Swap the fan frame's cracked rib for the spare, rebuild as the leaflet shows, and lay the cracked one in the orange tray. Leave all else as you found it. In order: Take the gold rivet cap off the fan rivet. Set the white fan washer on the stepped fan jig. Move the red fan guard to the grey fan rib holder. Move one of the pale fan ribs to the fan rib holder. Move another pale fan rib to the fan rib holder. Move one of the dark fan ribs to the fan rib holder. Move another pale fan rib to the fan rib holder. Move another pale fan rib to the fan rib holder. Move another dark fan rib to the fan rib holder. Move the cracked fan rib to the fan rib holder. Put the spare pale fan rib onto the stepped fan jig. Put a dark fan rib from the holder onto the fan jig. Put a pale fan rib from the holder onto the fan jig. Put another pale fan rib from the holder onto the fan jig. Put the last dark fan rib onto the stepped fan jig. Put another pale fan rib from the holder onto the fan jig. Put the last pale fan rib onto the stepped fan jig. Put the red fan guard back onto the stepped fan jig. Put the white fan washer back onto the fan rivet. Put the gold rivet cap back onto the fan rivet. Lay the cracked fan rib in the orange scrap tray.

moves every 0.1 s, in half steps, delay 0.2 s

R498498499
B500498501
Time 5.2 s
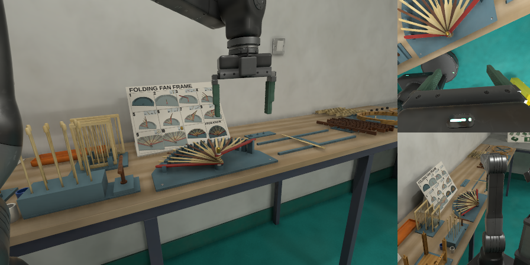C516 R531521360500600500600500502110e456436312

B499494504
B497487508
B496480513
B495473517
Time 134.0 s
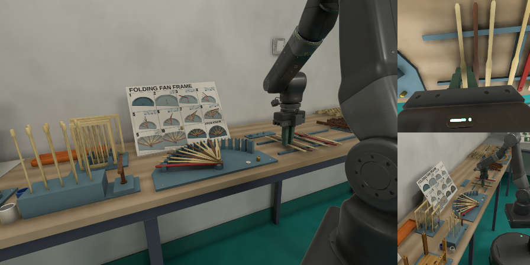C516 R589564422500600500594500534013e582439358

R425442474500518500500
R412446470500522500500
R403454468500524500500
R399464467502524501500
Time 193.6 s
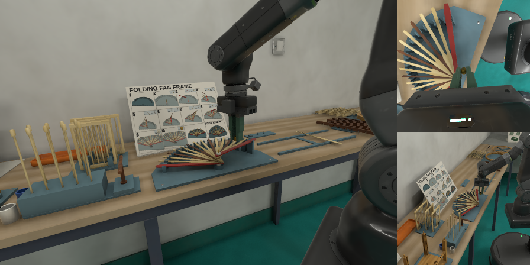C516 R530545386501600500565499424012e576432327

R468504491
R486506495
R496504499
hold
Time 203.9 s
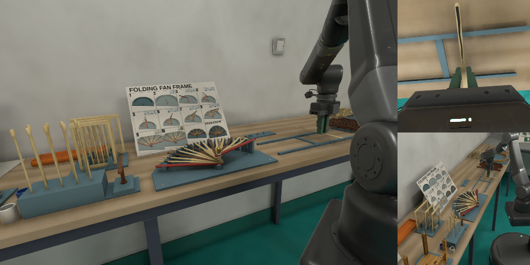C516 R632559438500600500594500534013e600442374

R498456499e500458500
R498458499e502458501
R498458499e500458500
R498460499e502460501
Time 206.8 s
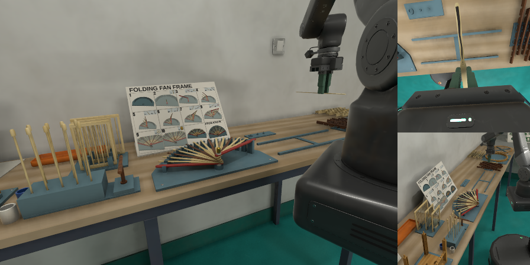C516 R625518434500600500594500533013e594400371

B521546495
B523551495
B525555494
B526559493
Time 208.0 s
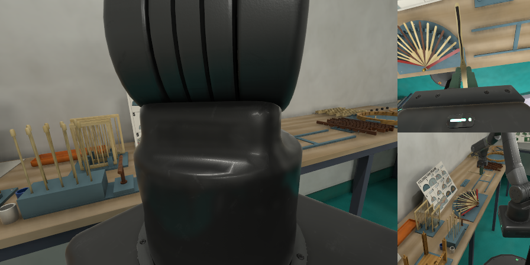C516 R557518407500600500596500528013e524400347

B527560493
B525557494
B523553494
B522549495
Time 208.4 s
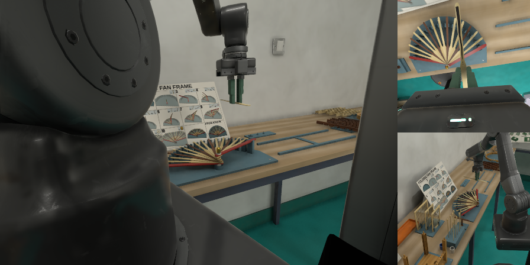C516 R531518398500600500597500526013e497400338

B520544495
B517538496
B514532496
B511525497
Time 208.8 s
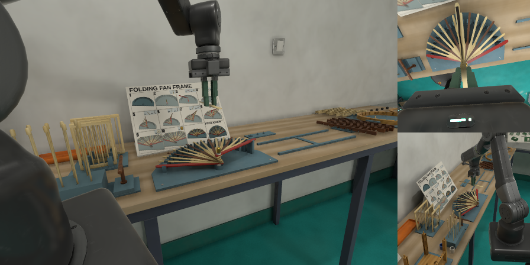C516 R511518392500600500597500525013e476400332

B508519498
B506512499
B503506499
hold
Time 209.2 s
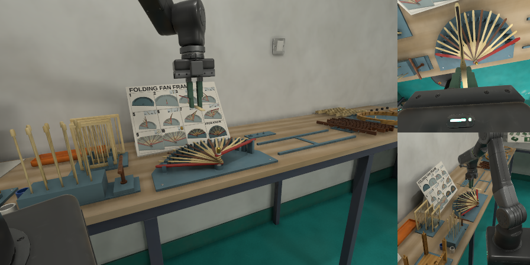C516 R502518388500600500597500524013e464400329

hold
hold
hold
R486498501500496500500
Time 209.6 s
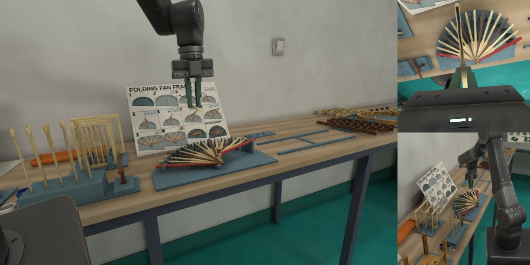C516 R501519388500600500597500524013e463400328

R473498506500490500500
R451496510500480500500
R430494516500470500500
R416492519500466500500
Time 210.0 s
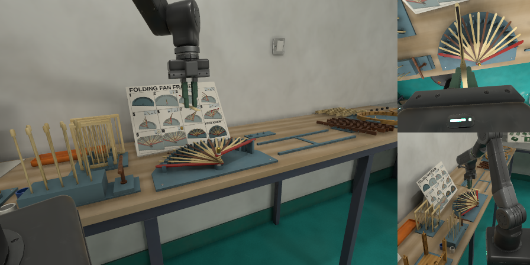C516 R498518389500600500596500529013e461400328

R411492523500464500500
R408492523502462501500
R408494523502460501500
R408494523502460501500
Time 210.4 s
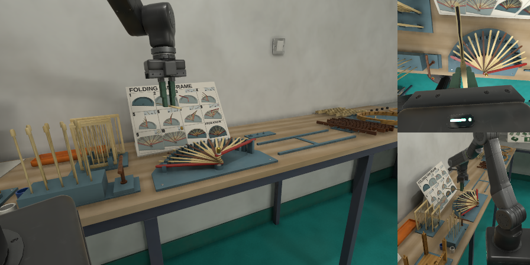C516 R480517394500600500585500553013e453399328

R408494523500462500500
R405492523500462500500
R404494525500462500500
R404494527500462503500
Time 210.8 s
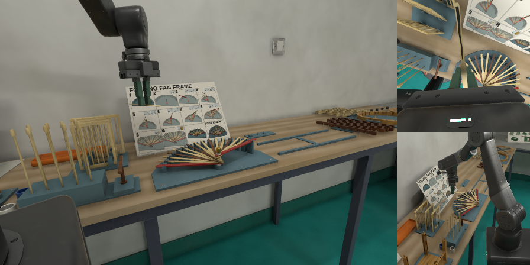C516 R460516399501600500566500575013e444399329

R404494530500462503500
R401496533502462501500
R399498536500462500500
R398498538500462500500
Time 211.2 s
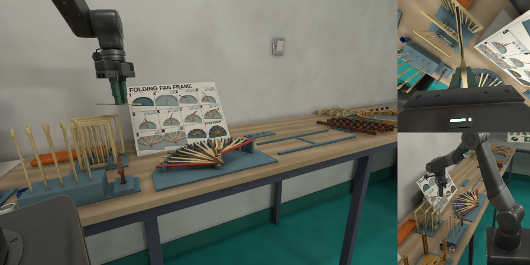C516 R439515406500600500542500591013e435400331

R398498540502462501500
R398498540502462501500
R398498540502462501500
R396498539502462501500
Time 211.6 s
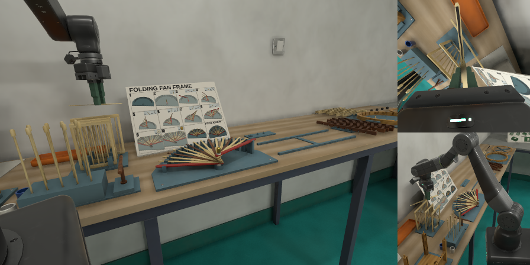C516 R417515415500600500515500599013e425405336

R396498539500462500500
R396498542500462500500
R401506540502464501500
R420534531502470501500
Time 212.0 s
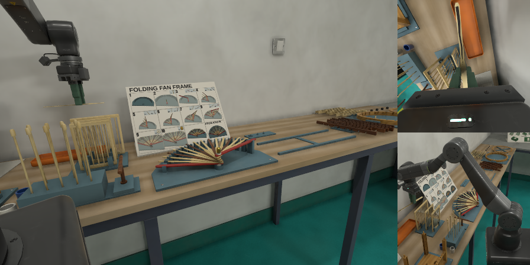C516 R394515424501600500486501599013e414413342

R445564521502478501500
R472586510
R493592502
R503582497500500500500
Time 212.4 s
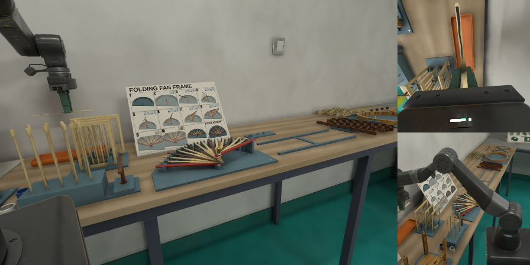C516 R379524430500600500466500594013e404424349

R501564498
R501542498
R500524497
R501510496
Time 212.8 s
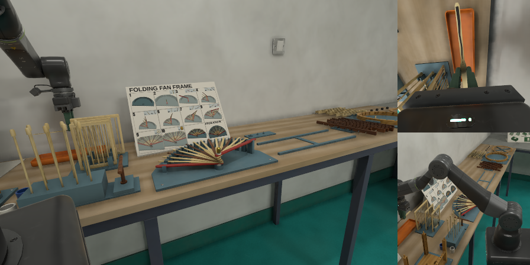C516 R378541430500600500466500594013e401433354

hold
R501498498
hold
hold
hold
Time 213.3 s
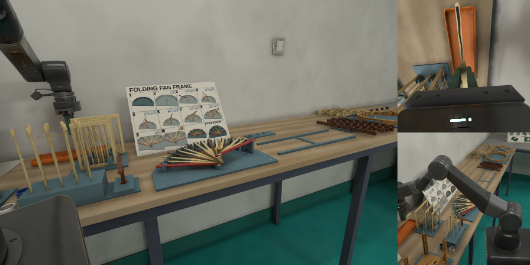C516 R378543430500600500466500594013e400434355

hold
R503498497
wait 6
R500508497
R500522497
R498546499500498500500
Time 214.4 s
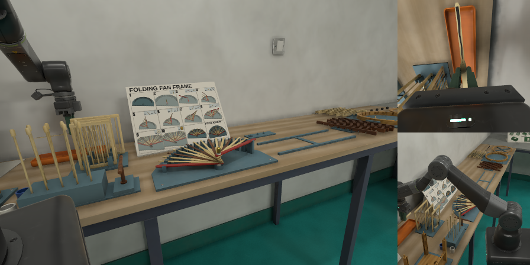C516 R379543430500600500466500594013e400434355

R498562499502496501500
R498568499
R500560497500498500500
R500550497500498500500
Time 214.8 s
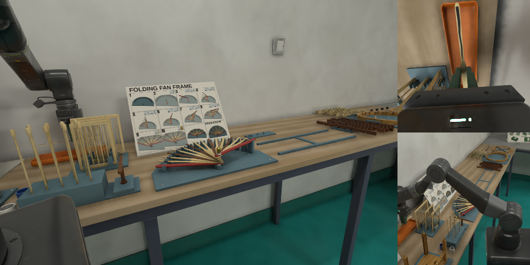C516 R378553430500600500465500594013e399439358

R500540497
R501528498
R501518498
R501508498
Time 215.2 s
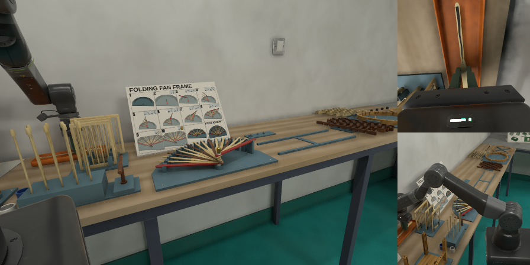C516 R378564430500600500464500593013e397446361

R500502497500500500510
R500498497500500500508
hold
hold
hold
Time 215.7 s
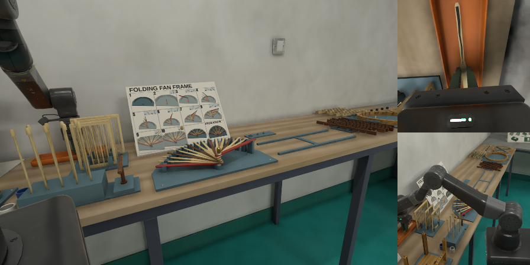C516 R378567430500600500464500593013e397448361

hold
hold
hold
R500486500
R500468500
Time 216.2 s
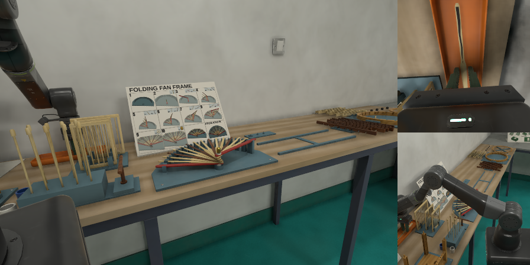C516 R378567430500600500464500593021e397448361

R501440498
R500416497
R500398497
R500390497
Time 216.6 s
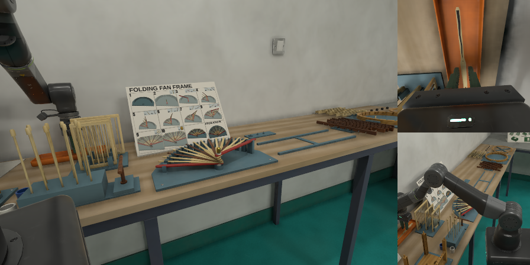C516 R378560430500600500464500593021e398444360

R501386498
R501386498
R500388497
R501390496
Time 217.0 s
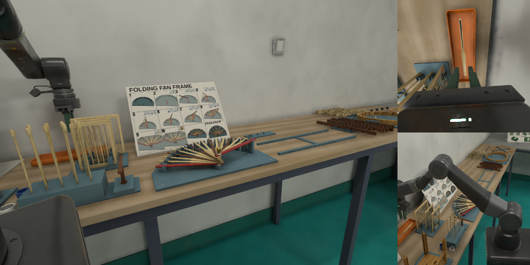C516 R378538430500600500464500593021e401431353

R505396483
R512410465
R517436454
R517462451
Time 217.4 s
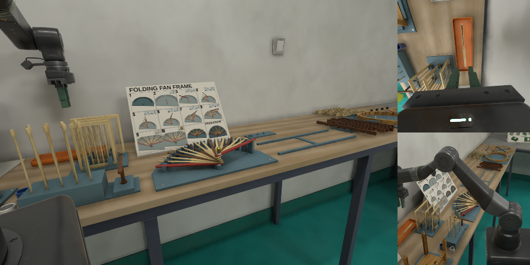C516 R379514429500600500464500593021e405421346

R513482461
R508490475
R503496487
hold
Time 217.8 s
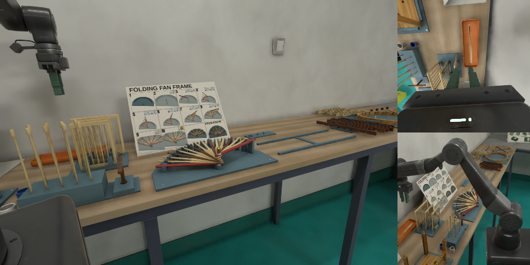C516 R382505420500600500464500593021e409412338

hold
hold
hold
hold
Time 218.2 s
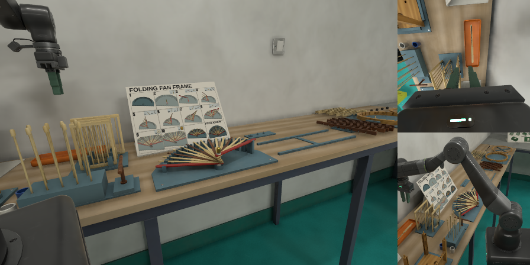C516 R383504418500600500464500593021e409411337

hold
hold
hold
hold
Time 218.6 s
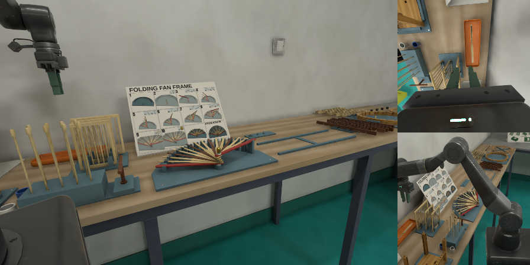C516 R383504418500600500464500593021e409411337

hold
hold
hold
hold
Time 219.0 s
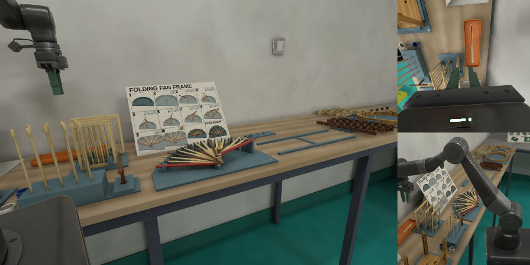C516 R383504418500600500464500593021e409411337

done
